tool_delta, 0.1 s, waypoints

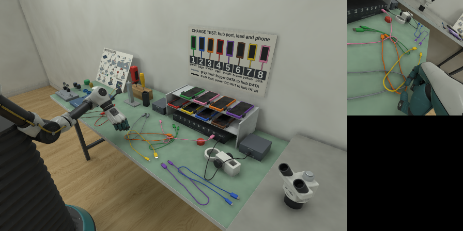R -292 646 921, 10 99 10, 73 0 -69, 5, tips 17 32 107, 18 62 108, 7 43 74, -10 40 66, -22 39 59. Base. Camera 1442, -2 52 85, 100 4 0

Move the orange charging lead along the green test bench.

R513499514500500501501t500499500i500501500m500500499r500500500l500500500 B500500500
